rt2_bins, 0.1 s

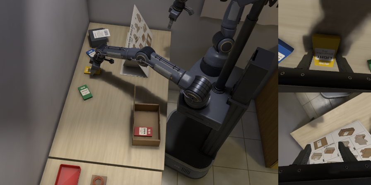R 399 -200 318, 13 0 -99, 0 100 0, 70. L 763 180 21, 34 8 -94, -38 92 -6, 57. Base. Camera -21 1143 1485, 24 -53 -81, -88 -48 6

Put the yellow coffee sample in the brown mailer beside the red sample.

0 128 128 128 128 128 128 94 124 129 134 128 128 128 131 128 128 128
